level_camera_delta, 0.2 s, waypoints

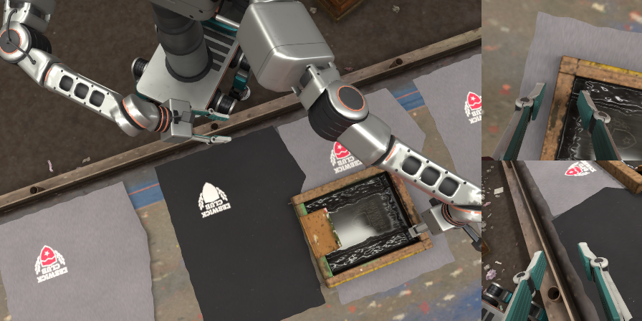R -60 1001 296, 76 64 7, 9 0 -100, 51. L 488 1030 26, 6 98 -16, -93 0 -36, 51. Camera 1087, -1 98 20, 100 1 0

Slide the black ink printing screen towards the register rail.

R501500501 L501525496500500500500
